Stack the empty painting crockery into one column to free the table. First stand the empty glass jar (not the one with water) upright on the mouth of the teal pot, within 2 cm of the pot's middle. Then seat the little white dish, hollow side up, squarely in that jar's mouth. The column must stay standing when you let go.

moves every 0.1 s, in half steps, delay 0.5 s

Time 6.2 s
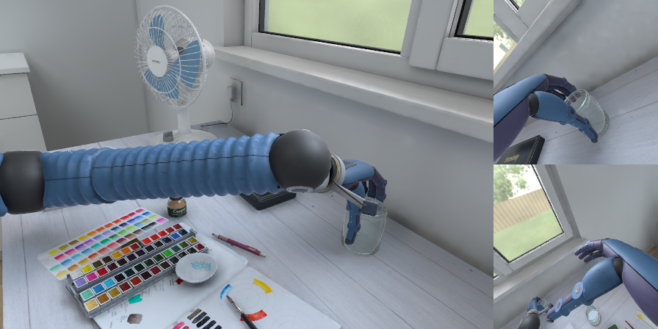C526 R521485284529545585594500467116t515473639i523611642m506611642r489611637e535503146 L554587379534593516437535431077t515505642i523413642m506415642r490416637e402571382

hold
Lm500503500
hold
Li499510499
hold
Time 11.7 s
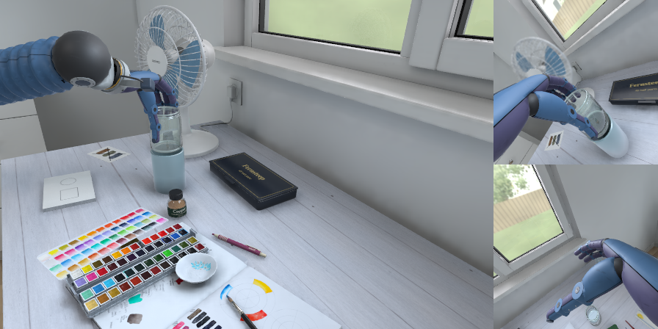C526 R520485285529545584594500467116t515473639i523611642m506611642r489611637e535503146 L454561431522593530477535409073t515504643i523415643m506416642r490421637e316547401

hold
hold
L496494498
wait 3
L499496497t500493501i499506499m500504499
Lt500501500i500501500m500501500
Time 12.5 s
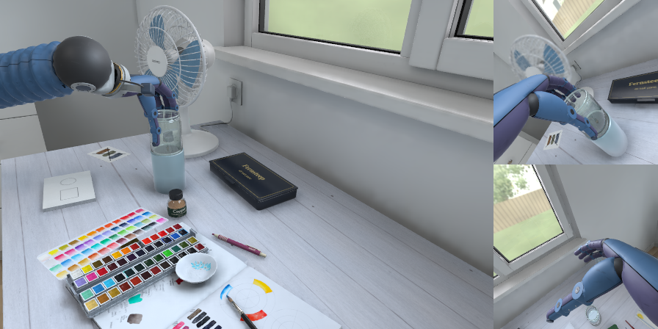C526 R520485285529545584594500467116t515473639i523611642m506611642r489611637e535504146 L454563431522593530477535409073t515503644i523414642m506415642r490421637e315548401

Lt500502502i500499500m500499500r500499500
hold
Lt500499499i500499500m500499500r500498500
Lt500501497i500498500m500498500r500498500
Lt500505498i500495500m500495500r500494500
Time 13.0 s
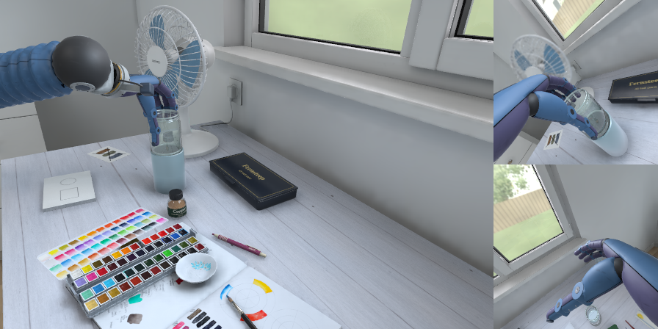C526 R520485285529545584594500467116t515473639i523611642m506611642r489611637e535504146 L454563431522593530477535409073t515503643i523414642m506415642r490421637e315548400

Lt500509500i500489500m500488500r500488500
Lt500517498i500487500m500486500r500483500
Lt500514497m500489500r500484500
Lt500507498
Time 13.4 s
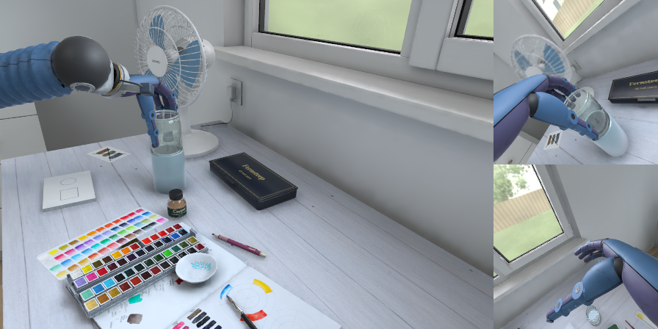C526 R520485285529545584594500467116t515473639i523611642m506611642r489611637e535503146 L454563431522593530477535409075t515504645i523413642m506414642r490420637e315548400

hold
L499490497t500498500
L499476497
L501460498
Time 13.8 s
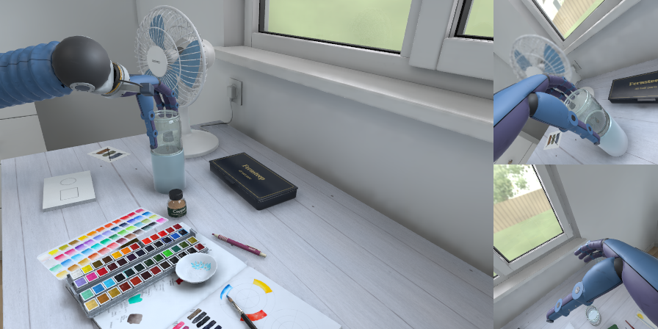C526 R520485285529545584594500467116t515473639i523611642m506611642r489611637e535504146 L454563431522593530477535409090t515510644i523405642m506406642r490411638e315548400

L502448496
L500434496e517484506
L499420493
L505422480
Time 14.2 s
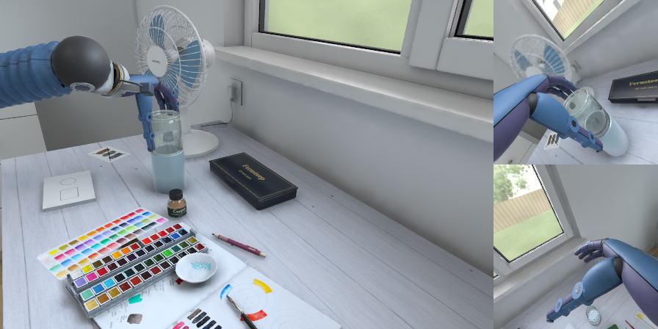C526 R520485285529545584594500467116t515473639i523611642m506611642r489611637e535504146 L454562431522593530477535409107t515520641i523398642m506398642r490398638e315548400

L514446458
L516472454
L509486473
hold
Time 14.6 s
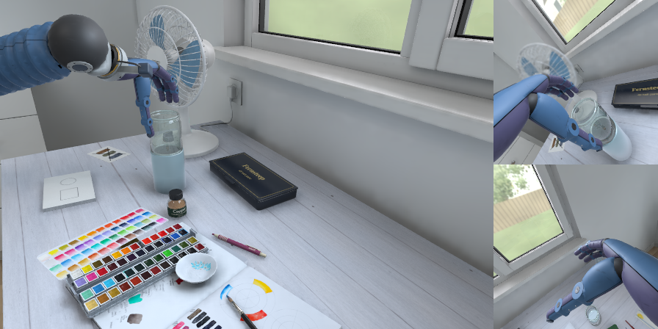C526 R520485285529545584594500467116t515473639i523611642m506611642r489611637e535504146 L454555431522593530477535409106t515519641i523398642m506398642r490398638e317546401

hold
L497496496
Lt504502500i499493500m500490500r500492500
Lt502507498i500486497m500486498r498486497
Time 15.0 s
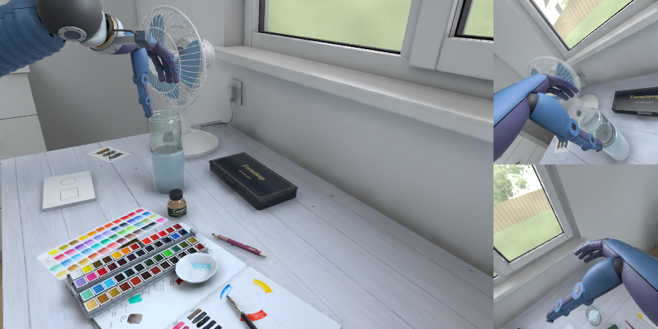C526 R520485285529545584594500467116t515473639i523611642m506611642r489611637e535504146 L456542424522593530477535409106t515519641i523398642m506398642r490398638e323544403

Lt500502500i500486497m499486498r497486497
Lt496495502i501486496m499487498r497486496
L499496497t493495501i501486495m500491499r498487496
Lt493495500i501487494m500492499r499489496
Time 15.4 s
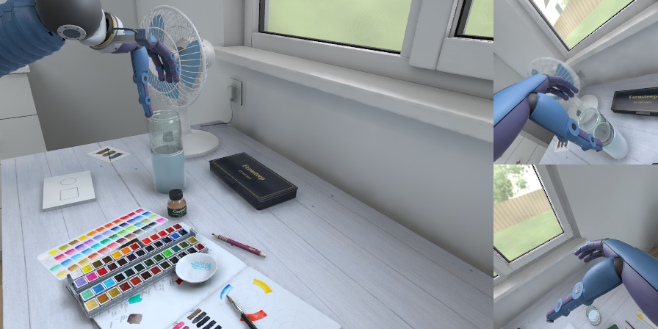C526 R520485285529545584594500467116t515473639i523611642m506611642r489611637e535503146 L456542424522593530477535409106t515519641i523398642m506398642r490398638e324545403

Lt496496500i501489495m500494499r499491497
Lt499496501m500495500r500494498
Lt500496502i500496499m500496500r500495499
Lt500495502m500496501r500496499
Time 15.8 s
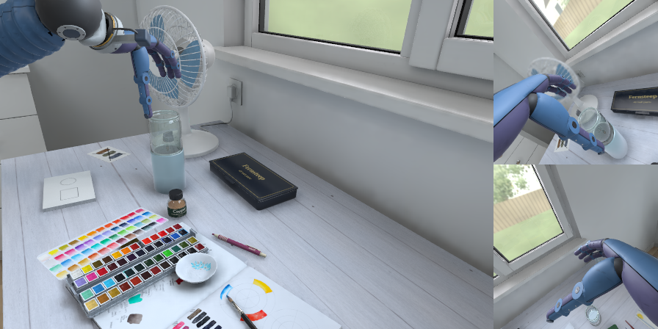C526 R520485285529545584594500467116t515473639i523611642m506611642r489611637e535504146 L456542424522593530477535409116t515522641i524382639m505382640r487382635e324545403

Lt501493502m500496500r500496499
Lm500495500r500496499
Lt501493501m500495499r500496499
Lt501492502m500495499r499496499
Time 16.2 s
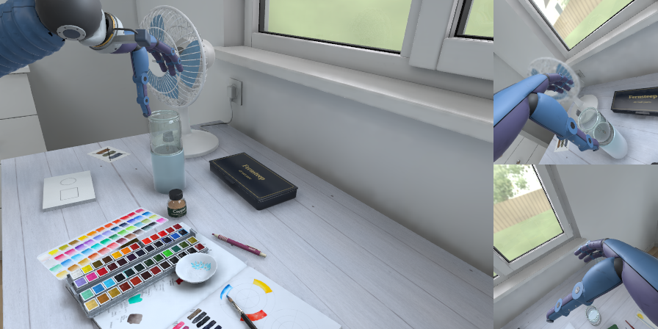C526 R520485285529545584594500467116t515473639i523611642m506611642r489611637e535504146 L456542424522593530477535409116t509516641i525367633m505372639r486368630e324545403

L504496482501504503500t501491502m500496499r499496499
L509496455499508506500t501491502r499496499
L517496426495512511500t501493501r500496498
L522494403494514513500t501492501r500495498e551504505
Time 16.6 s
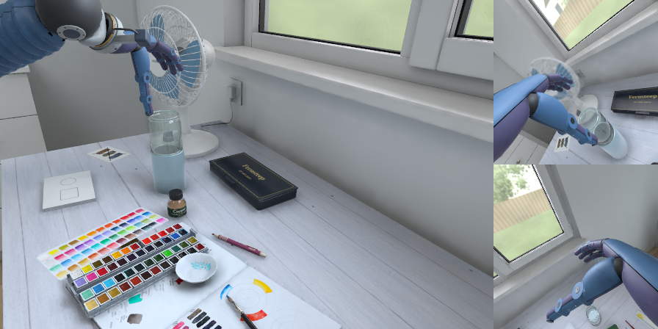C526 R520485285529545584594500467116t515473639i523611642m506611642r489611637e535504146 L456542424522593530477535409116t510509644i525366633m505367640r486363629e324545403

L525494392495516515500t501491501r500496498e560502505
L524496389495518515500t501490501
L524496389493518514500t501490501
L524498389492518516500t501491500
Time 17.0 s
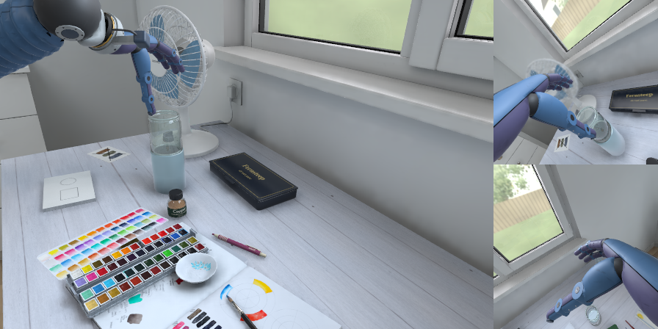C526 R520485285529545584594500467116t515473639i523611642m506611642r489611637e535504146 L457542422522593530475534410116t511500646i525366633m505362639r485358628e325545403

L525498387492518516500t501492500e583500499
L525498387493518514500t501494500e571470502
L524500389493518514500t501492500e561442504
L523506391493518514500t501492500e555428503
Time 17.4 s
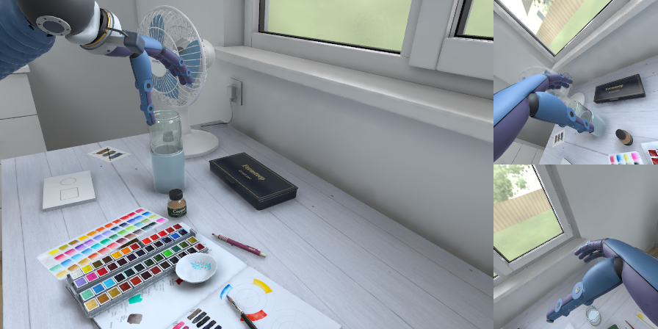C526 R520485285529545584594500467116t515473639i523611642m506611642r489611637e535503146 L462542399515596523461527412110t513489647i525366633m505361639r485353625e337545404

L521532401492518516500t501493499e547434499
L518562420492518516500t501493499e532450498
L514586445493518514500t501494499e516488499
L509600464493518514500t501493499e513526496
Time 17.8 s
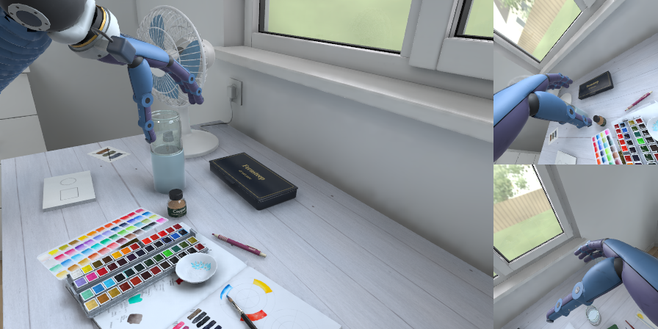C526 R520485285529545584594500467116t515473639i523611642m506611642r489611637e535504147 L466543375507598517447518417100t514479648i525366633m505361639r485352625e352544404

L504606478491516513500t501493499e501548498
L503602490493512510500t501494500e495550497
L500592496497508505500t501496500e489542499
L499574497499504502500t500499500
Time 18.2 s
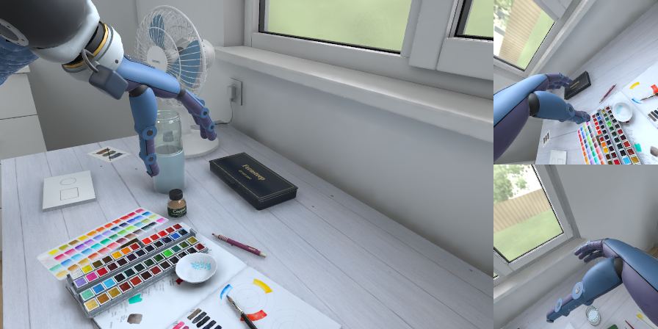C526 R520485284529545584594500467116t515473639i523611642m506611642r489611637e535503146 L470548357499599513437509423092t515470647i525366633m505361639r485352625e362530404

L499548497t500504500
L498520499t500503500
Lt500501500
L498498499t500498500
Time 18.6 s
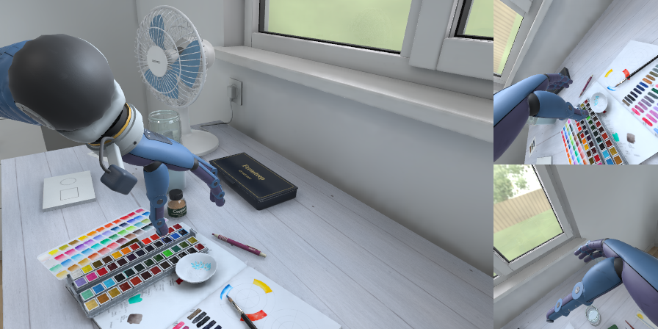C526 R520485285529545584594500467116t515473639i523611642m506611642r489611637e535503146 L472572350489599509427498432083t516462646i525366633m505361639r485352625e363537403

hold
hold
Lt500501500
L499508497t500498500
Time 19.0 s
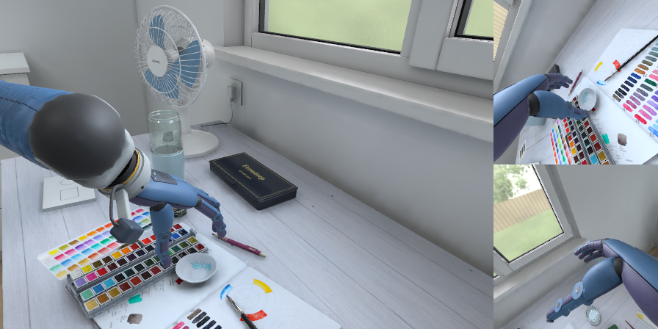C526 R520485284529545584594500467116t515473639i523611642m506611642r489611637e535503146 L472583349488599508426496433084t517462646i525366633m505361639r485352625e361542403

L499528497
L499542497t500498500
L500542500t500498500
L502532501
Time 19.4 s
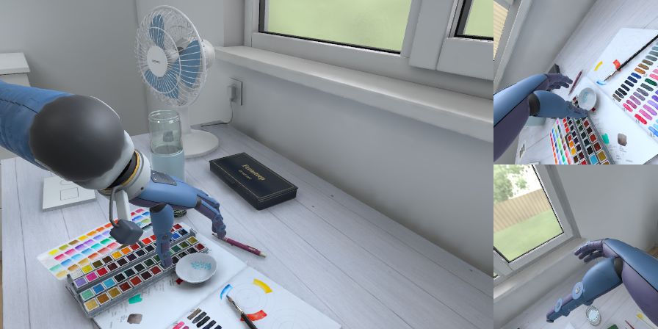C526 R520485284529545584594500467116t515473639i523611642m506611642r489611637e535503146 L472584349488599508426497433083t517461646i525366633m505361639r485352625e361542403

L504520504t501498500
L504510504
hold
Lt500501500
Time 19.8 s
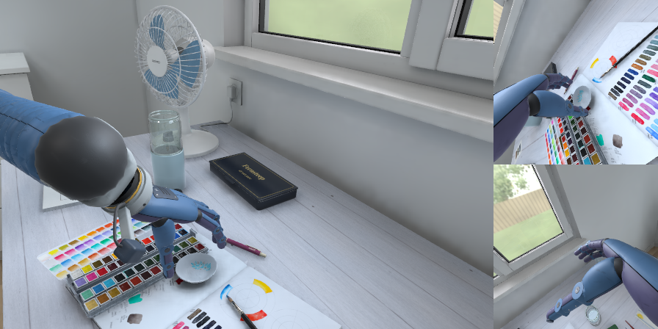C526 R520485284529545584594500467116t515473639i523611642m506611642r489611637e535503146 L472589349488599508426497433081t517460647i525366633m505361639r485352625e361545403

Lt500501500
hold
Lt500499500i500506503m501507503
hold
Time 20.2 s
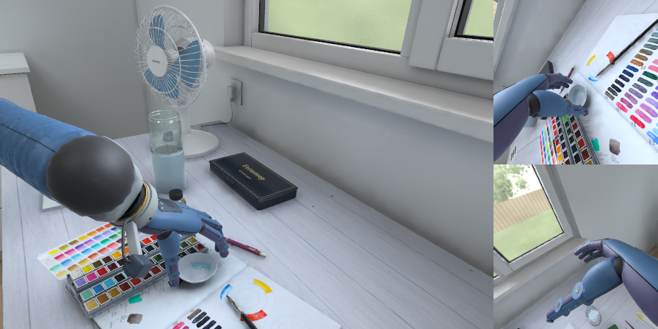C526 R520485284529545584594500467116t515473639i523611642m506611642r489611637e535503146 L473595350488599508426497433079t518457646i525366633m505361639r485352625e360548402

Li500507503m501507503
Li500507503m500507503
L500496500i500507503m500507503
Li500507503m500507503
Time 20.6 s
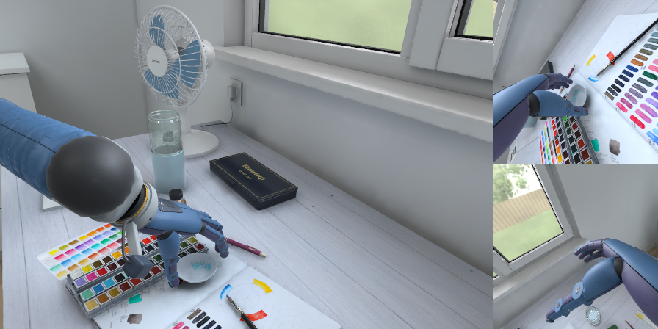C526 R520485284529545584594500467116t515473639i523611642m506611642r489611637e535503146 L473595350488599508426497433079t518458646i525366633m505361639r485352625e360548402

Li500507502m500507502
Lt500499499i499507502m500506501
Li499507502
Lt500498500i499507502m500503500
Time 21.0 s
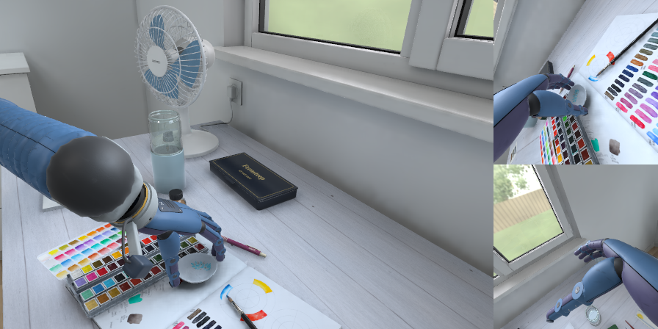C526 R520485284529545584594500467116t515473639i523611642m506611642r489611637e535503146 L473595350488599508426497433069t518457646i524375637m506371643r485352625e360548402

Lt499498500i499507502m500503500
Lm500503500
Lt500495499i499505501m500503500
Lm500503500
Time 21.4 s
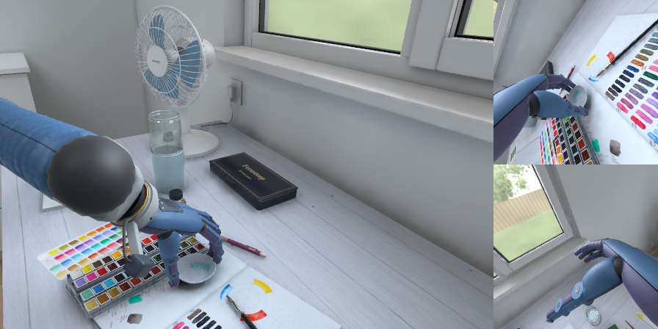C526 R520485284529545584594500467116t515473639i523611642m506611642r489611637e535503146 L473595351488599508426497433063t517458646i524381639m506379645r485352625e360548402

L499486497
L499464497e505482503
L499438497500498500500e509468504
L498414499500496500500
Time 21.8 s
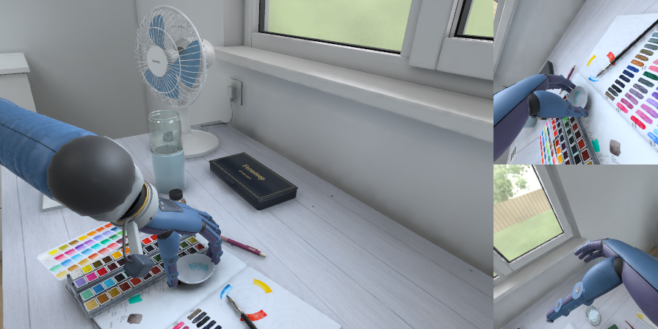C526 R520485284529545584594500467116t515473639i523611642m506611642r489611637e535503146 L473595350488599508426497433062t516461647i524384640m506383645r485352625e360548402

L498398499500494500500
L500388500500492500500
L498386504500492500500e522454500
L496388513500492500500e510450503
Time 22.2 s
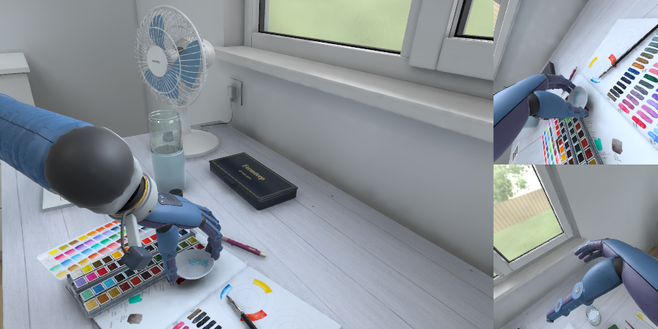C526 R520485285529545584594500467116t515473639i523611642m506611642r489611637e535503146 L473590350488599508426497433061t516461647i523384640m506384645r485352625e361546402

L489392530500492500500e496452503
L482402549502492501500e478442504
L476420571501492503500e451440509
L472440587500492500500e438458507
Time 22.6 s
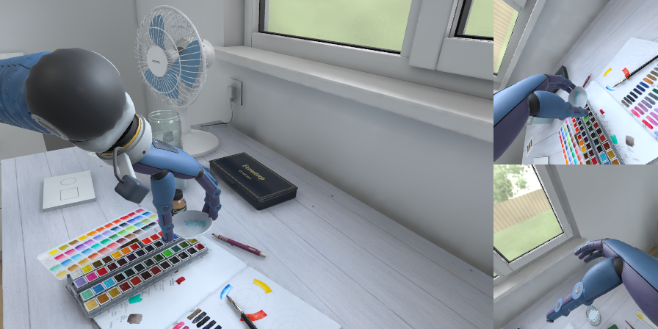C526 R520485284529545584594500467116t515473639i523611642m506611642r489611637e535503146 L473570350488599507429497429061t516461647i523384640m506384645r485352625e364538403

L469462598500492500500e432486506
L466480604500492500500e433502504
L466490604500492500500e434504503
L465496606503492499500
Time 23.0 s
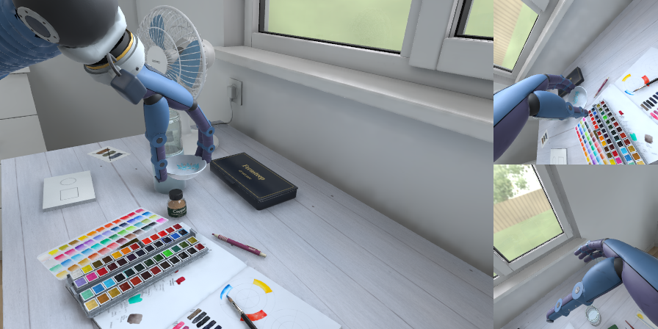C526 R520485284529545585594500467116t515473639i523611642m506611642r489611637e535503146 L470549358487599507433497425061t516461647i523384640m506384645r485352625e362526404

L466494604503492499500
L466496604500492500500
L466496604500492500500
L466498604e457502496
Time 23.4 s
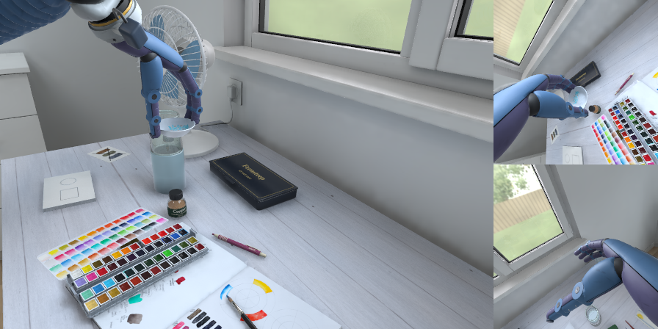C526 R520485284529545585594500467116t515473639i523611642m506611642r489611637e535503146 L465543376487599506437496422061t516461647i523384640m506384645r485352625e348521405

L469500594503496499500e462500496
L473506580e470502496
L480516557e481512497
L487524534e487520498
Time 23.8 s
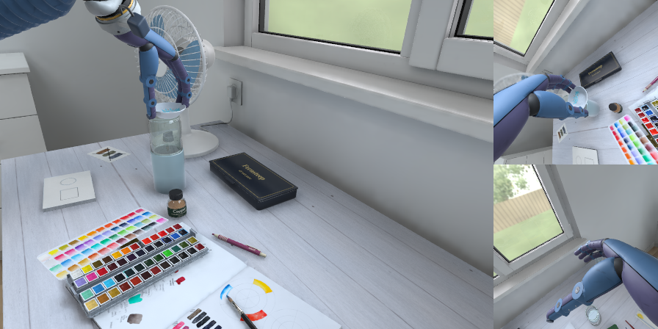C526 R520485285529545584594500467116t515473639i523611642m506611642r489611637e535503146 L458542399486599505442496419061t516461647i523384640m506384645r485352625e335522405

L495522515
L498510504
hold
hold
